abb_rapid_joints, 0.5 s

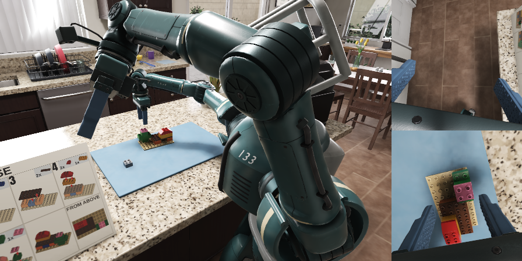R joints 80 81 -68 70 -95 101 -35, 400 -615 146, 1 1 -100, 38 -93 0, 61. L joints 156 5 -119 79 -61 104 -118, 433 96 451, 39 50 -78, 28 -87 -41, 110. Torso joints 437. Base. Camera 300 500 646, -13 -88 -46, -99 14 1
T_ROB_R: MoveAbsJ [80.4,81.3,-67.5,69.7,-95.4,101.3,-34.6], vmax, fine, tool0;
T_ROB_R: g_MoveTo 61.1;
T_ROB_L: MoveAbsJ [156.2,5.3,-118.8,79.1,-61.0,104.4,-117.5], vmax, fine, tool0;
T_ROB_L: g_MoveTo 110.0;
Set_torso [437.3];
Set_base [0.0,0.0,0.0];

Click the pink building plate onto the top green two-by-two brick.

T_ROB_R: MoveAbsJ [81.8,83.4,-64.2,88.6,-91.0,107.3,-17.3], vmax, fine, tool0;
T_ROB_R: g_MoveTo 110.0;
